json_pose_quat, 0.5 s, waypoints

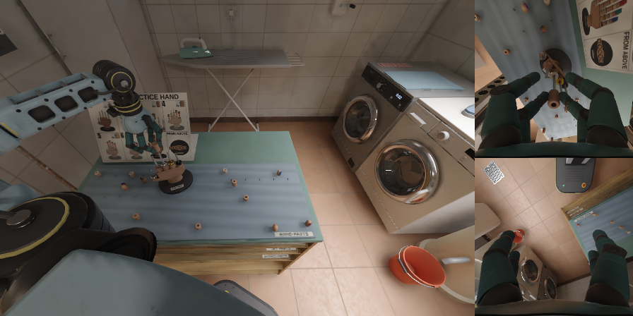R 333 -240 456, 0 0 -100, 0 100 0, 112, tips 19 -66 131, 19 66 131, -19 66 131, -19 -66 131. L 342 485 227, 0 0 -100, 98 19 0, 36, tips 19 24 131, 19 -28 131, -19 -14 133, -19 15 133. Base. Head 29 49. Camera 120 38 632, 58 31 -75, 48 -88 0
{"right": {"position": [0.333, -0.240, 0.456], "rotation": [0.001, 0.000, -1.000, 0.000], "gripper": 0.112, "thumb": [0.019, -0.066, 0.131], "index": [0.019, 0.066, 0.131], "middle": [-0.019, 0.066, 0.131], "ring": [-0.019, -0.066, 0.131]}, "left": {"position": [0.342, 0.485, 0.227], "rotation": [0.002, 0.638, 0.770, 0.000], "gripper": 0.036, "thumb": [0.019, 0.024, 0.131], "index": [0.019, -0.028, 0.131], "middle": [-0.019, -0.014, 0.133], "ring": [-0.019, 0.015, 0.133]}, "base": [0.000, 0.000, 0.000], "head": [0.499, 0.853]}

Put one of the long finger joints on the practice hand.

{"left": {"position": [0.343, 0.486, 0.195], "rotation": [0.001, 0.638, 0.770, 0.001], "middle": [-0.019, -0.005, 0.130], "ring": [-0.019, 0.005, 0.130]}}
